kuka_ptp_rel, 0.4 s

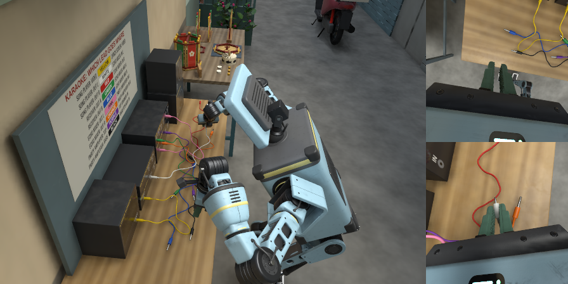R joints 141 76 -117 120 54 -96 116, 468 -503 854, 21 -58 -79, -94 -33 -1, 11. L joints 145 70 -73 124 107 -109 58, 405 326 1058, 23 0 -97, 1 -100 0, 12. Torso joints 321. Base. Camera 312 1086 1934, 5 -80 -60, -99 -10 4

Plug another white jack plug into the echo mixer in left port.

R: PTP_REL {A1 3.96, A2 5.83, A3 3.93, A4 6.83, A5 0.02, A6 2.32, A7 -15.47}
R: GRIP(0.3)
